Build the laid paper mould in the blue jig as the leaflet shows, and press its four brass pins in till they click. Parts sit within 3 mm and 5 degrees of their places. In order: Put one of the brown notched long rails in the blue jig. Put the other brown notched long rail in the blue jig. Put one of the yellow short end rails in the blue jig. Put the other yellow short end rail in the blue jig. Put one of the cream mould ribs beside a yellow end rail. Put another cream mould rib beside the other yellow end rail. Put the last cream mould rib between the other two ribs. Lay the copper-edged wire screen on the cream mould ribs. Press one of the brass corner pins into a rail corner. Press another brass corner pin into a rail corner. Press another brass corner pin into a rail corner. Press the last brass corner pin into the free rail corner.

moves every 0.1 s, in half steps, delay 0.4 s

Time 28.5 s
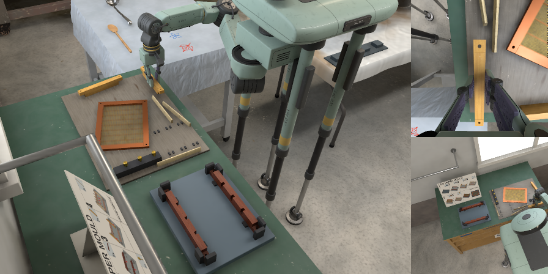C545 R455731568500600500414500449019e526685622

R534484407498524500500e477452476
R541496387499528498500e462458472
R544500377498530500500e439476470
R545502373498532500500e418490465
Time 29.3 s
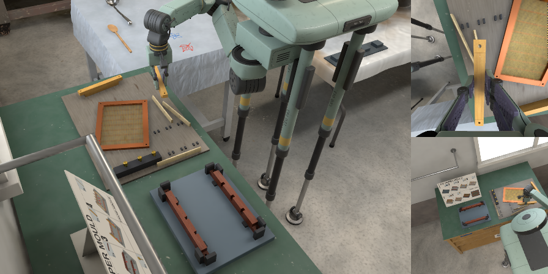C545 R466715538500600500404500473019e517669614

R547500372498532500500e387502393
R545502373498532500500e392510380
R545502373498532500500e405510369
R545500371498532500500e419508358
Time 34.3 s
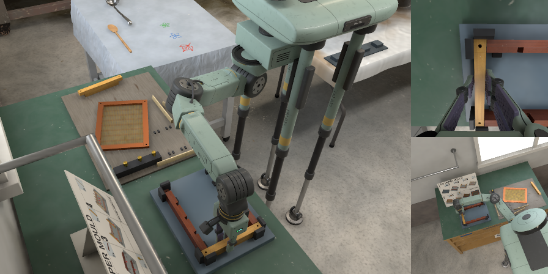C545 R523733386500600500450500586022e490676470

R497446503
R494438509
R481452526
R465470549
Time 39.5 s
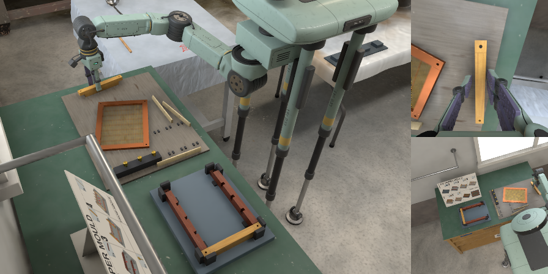C545 R398735561500600500438500578031e480688597

hold
R500484500
R500464500
R500438500
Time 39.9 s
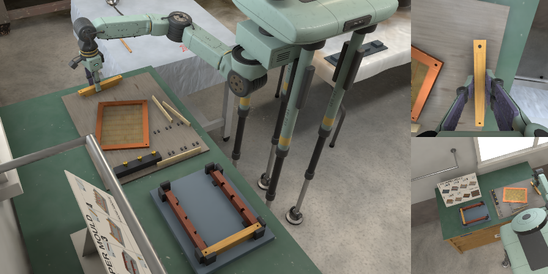C545 R398736561500600500438500578020e480688597

R503424497
R510424484
R522436469
R543462443502502500500
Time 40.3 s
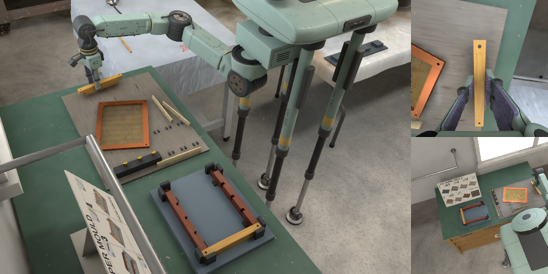C545 R398733561500600500438500578019e480687596

R560484418
R572496403500504500500
R581498393
R581500393499504498500
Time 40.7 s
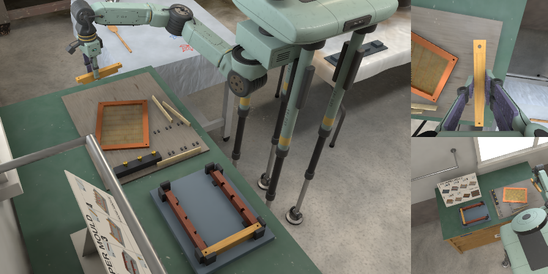C545 R400717558500600500438500578019e480679594

R581500391
R582500389499504498500e482492475
R581500391499504498500e477490467
R584500387499504498500
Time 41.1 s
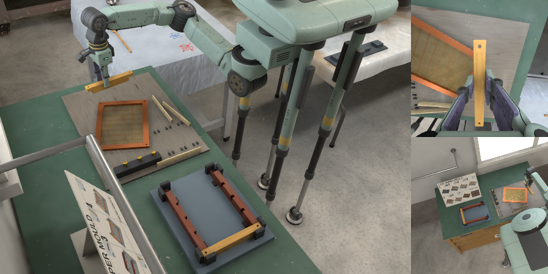C545 R413715541499600501440498580019e482676595

R582500389
R582500389498502500500
R582500389498504500500e467480434
R582500389e454504422
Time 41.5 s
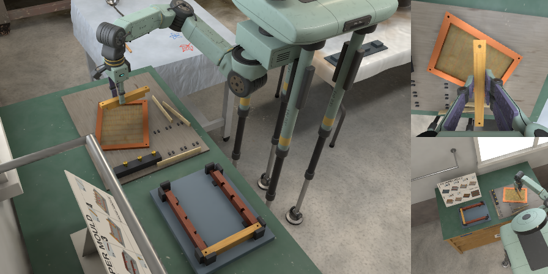C545 R433715514499600501442499581019e479673590

R582500389499504498500e454504412
R581502391499504498500e462498406
R581500391498504500500e463506396
R582500389e473500388
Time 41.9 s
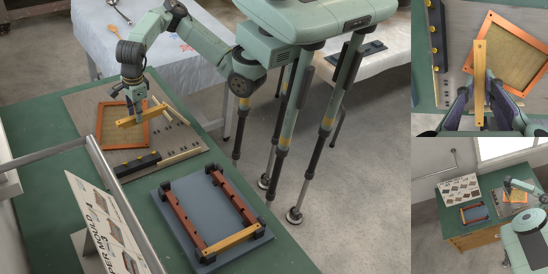C545 R449715494499600501443499582019e473667577

R580500390498504500500e479506381
R578502396e485514381
R572508403498502500500e495508389
R554514427500502500500
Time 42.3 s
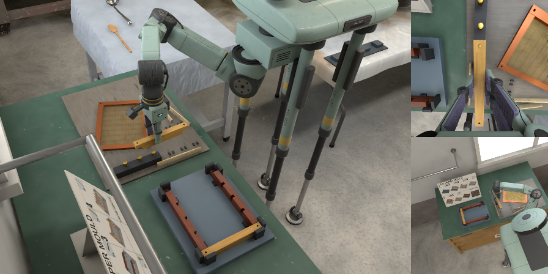C545 R469716467500600501446499584019e464668556

R538518448
R520518472498502500500
R506514491
R500510500
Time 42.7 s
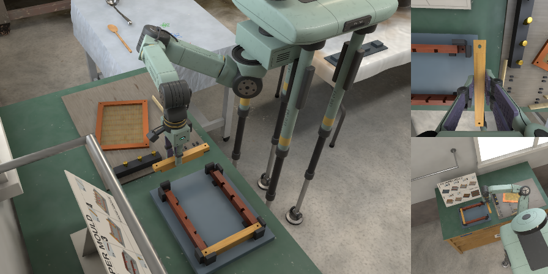C545 R486716445500600501448499585019e462669530

R498506500
hold
R500500500
hold
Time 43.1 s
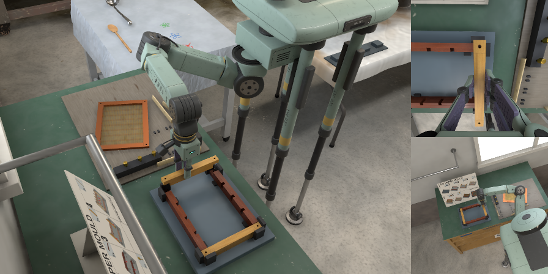C545 R492720438500600500449500586019e463669522

R500500500
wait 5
R501514502
R501528504
R501534504500502500500
R500532502
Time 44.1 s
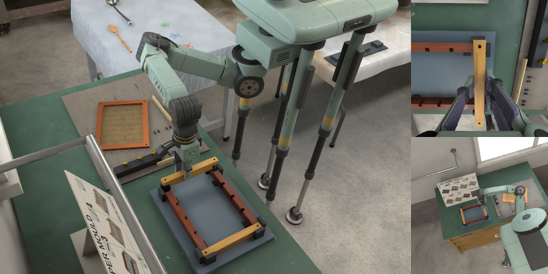C545 R492721438500600500449500586019e463669522

R500530502
R500526502
R500520502
R500520500
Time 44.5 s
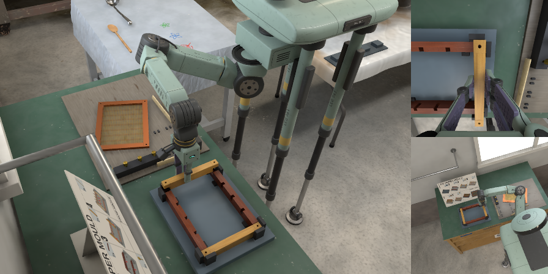C545 R492725438500600500449500586019e462671523

R500520500
R500520500
hold
hold
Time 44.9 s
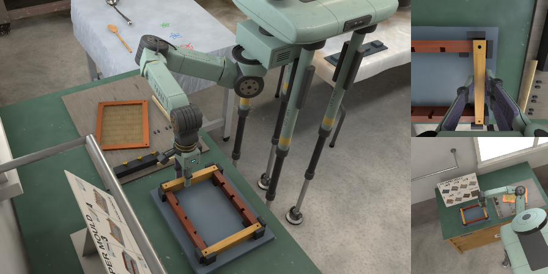C545 R492730438499600499450500586019e461673523

R500506500
R500490500
R500468500
R502452500
R502458500
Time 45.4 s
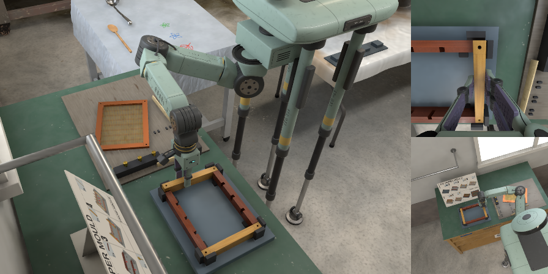C545 R492730438499600500450500586019e461673523

R500472500
R500482500
R500490500
hold
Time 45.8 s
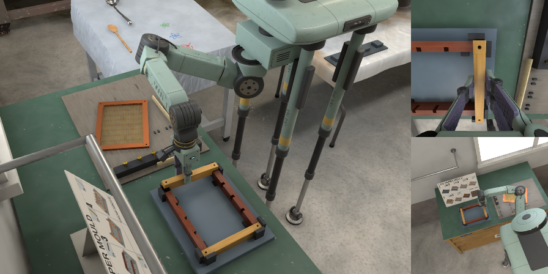C545 R492725438500600500450500587019e462671523

hold
hold
hold
hold
